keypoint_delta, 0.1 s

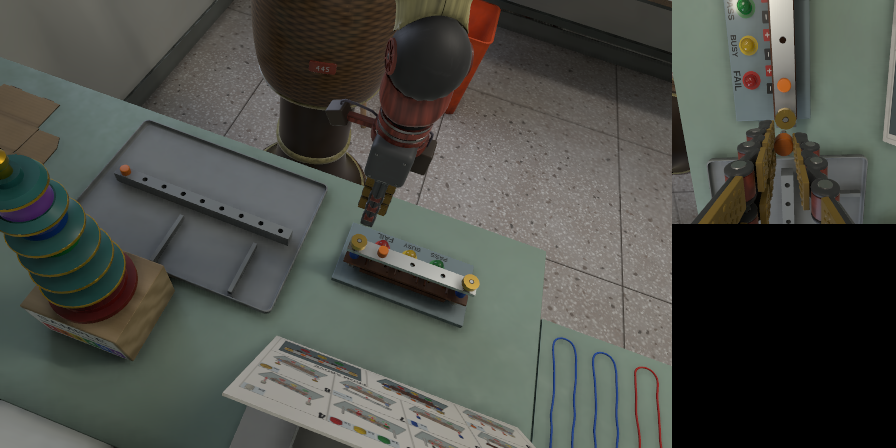R 126 549 373, -1 100 1, -33 1 -95, 16. Base. Camera 743, 11 84 53, 99 -13 0

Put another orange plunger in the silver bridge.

R549508482497500485508500515 B500500500
